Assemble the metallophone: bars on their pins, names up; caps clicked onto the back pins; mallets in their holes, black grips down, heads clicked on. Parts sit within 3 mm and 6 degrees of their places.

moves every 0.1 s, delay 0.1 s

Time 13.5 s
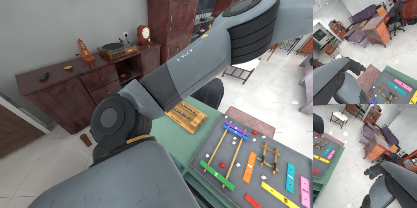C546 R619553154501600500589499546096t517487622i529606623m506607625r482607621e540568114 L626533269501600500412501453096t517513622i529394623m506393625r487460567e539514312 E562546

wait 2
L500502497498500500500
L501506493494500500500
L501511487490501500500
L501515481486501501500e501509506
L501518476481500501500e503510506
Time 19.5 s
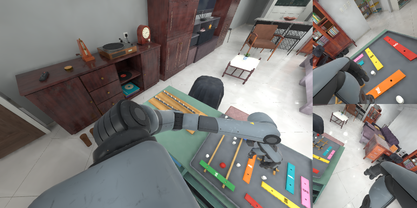C546 R619553154501600500589499546096t517487622i529606623m506607625r482607621e540568114 L621639290500600499428501569031t517478624i526431625m506430625r487460567e518601323 E562546

L499510497i500499500
L499515495
L498519494
L499519495
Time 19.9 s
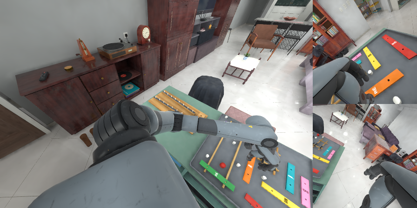C546 R619553154501600500589499546096t517487622i529606623m506607625r482607621e540568114 L620645288500600499428501570030t517477624i526430625m506431625r487460567e517603322 E562546

L499517497
L499512499
L500508500
L500505500
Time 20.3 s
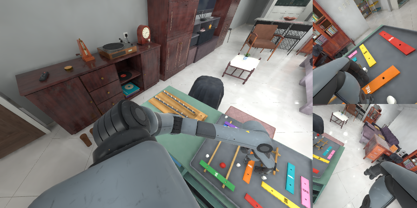C546 R619553154501600500589499546096t517487622i529606623m506607625r482607621e540568114 L620651287500600499428501569030t517477624i526430625m506431625r487460567e517604320 E562546

L500504500
Lt500499500
hold
hold
L500503500t500494500i500505500m500505500
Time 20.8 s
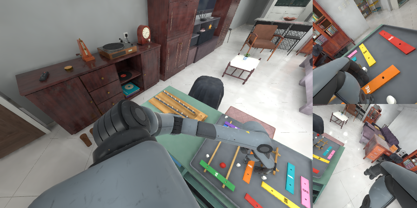C546 R619553154501600500589499546096t517487622i529606623m506607625r482607621e541568114 L620651288500600500428500569030t517477624i526430625m506431625r487460567e517604320 E562546

L500501500
Li500505500m500505500
L500501500t500493499i500505500m500505500
Lt500493499i500505500m500506500
